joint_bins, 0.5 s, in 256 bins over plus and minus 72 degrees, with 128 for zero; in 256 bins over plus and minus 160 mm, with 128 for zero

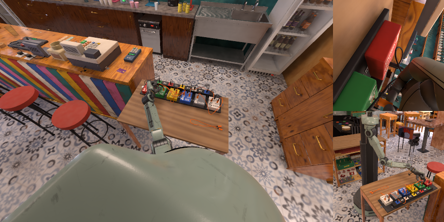R joints -54 23 75 -43 -33 -33, 616 535 79, 93 -12 -34, 13 99 0, 0, tips 22 43 128, 25 67 131, 8 53 77, -13 51 69. Torso joints 625. Base. Head 38 57. Camera 86 43 772, 44 34 -83, 61 -79 0

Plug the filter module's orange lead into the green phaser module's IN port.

128 128 124 124 131 133 1 128 129 127 128 127 127 128 129 127 128 129 128 128 128 128 128 128 128
